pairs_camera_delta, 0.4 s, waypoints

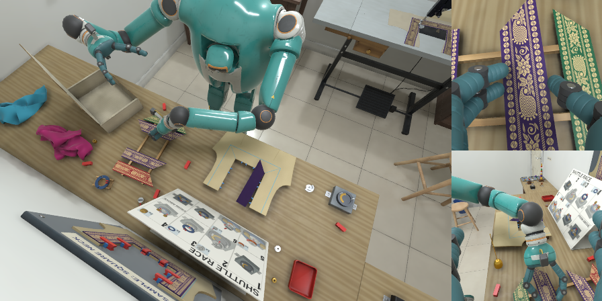R -331 -284 683, 80 60 -9, -59 73 -34, 126, tips 0 -75 146, 12 74 147, -12 74 147. L -301 -91 907, -60 12 79, 48 -74 48, 41, tips 0 30 145, 12 -26 146, -12 -30 147. Base. Camera 858, 0 -41 -91

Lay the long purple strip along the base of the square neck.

R: position x=+0 y=+0 z=+0 | L: position x=+94 y=+44 z=-94 rotation rx=+2.1 ry=-7.6 rz=-17.8 grip=-15 thumb thumb_x=+0 thumb_y=-3 thumb_z=-1 index index_x=+0 index_y=+0 index_z=+0 middle middle_x=+0 middle_y=+5 middle_z=-1
